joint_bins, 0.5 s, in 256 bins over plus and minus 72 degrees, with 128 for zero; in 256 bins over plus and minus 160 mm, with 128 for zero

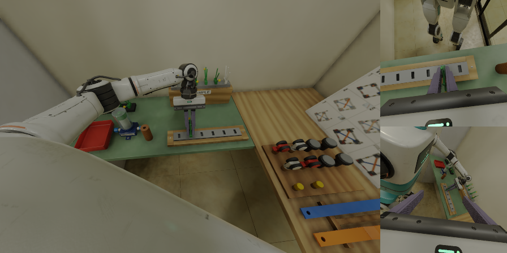R joints 33 69 24 130 -43 91 -39, 268 -194 416, 17 80 -57, 92 8 39, 128. L joints 68 33 -72 72 -86 99 -112, 460 172 48, -36 -21 -91, -49 87 0, 13. Torso joints 387. Base. Head 24 51. Camera 139 31 530, 57 25 -78, 41 -91 0

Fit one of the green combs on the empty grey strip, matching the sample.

128 128 128 128 128 128 128 255 128 128 128 128 128 128 128 67 128 128 128 128 128 128
